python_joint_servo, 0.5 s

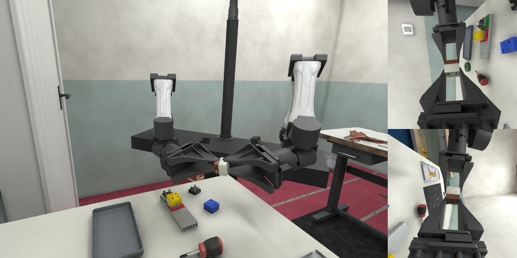R joints 33 49 99 -55 58 101, 493 129 156, 42 90 -4, 22 -6 97, 28. L joints -3 23 130 -44 37 82, 489 162 159, 62 -76 -20, -22 8 -97, 31. Camera 967 287 379, -88 -40 -26, -42 91 2
right.servo_j([0.572, 0.856, 1.725, -0.961, 1.011, 1.770])
right.gripper.move(0.028)
left.servo_j([-0.057, 0.399, 2.269, -0.761, 0.652, 1.423])
left.gripper.move(0.031)

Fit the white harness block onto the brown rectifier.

right.servo_j([0.578, 0.854, 1.745, -0.986, 1.021, 1.775])
right.gripper.move(0.018)
left.servo_j([-0.062, 0.398, 2.275, -0.757, 0.633, 1.413])
left.gripper.move(0.021)
